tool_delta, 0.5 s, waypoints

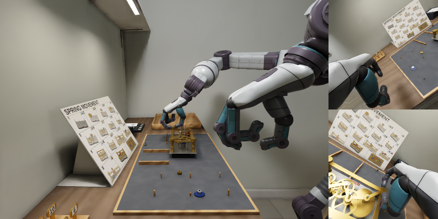R 38 269 1017, 0 100 0, -99 0 11, 6, tips 22 39 132, 33 75 135, 9 56 78. L 167 148 375, 0 100 0, 99 0 -11, 19, tips 25 -31 133, 25 -85 136, 9 -55 92. Base. Camera 357, 0 16 99, 100 3 0

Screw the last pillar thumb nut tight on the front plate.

R502499500500499534494t508519491i497481489m500499500 L499500500500500500499t500500500i500500500m500500499 B500500500
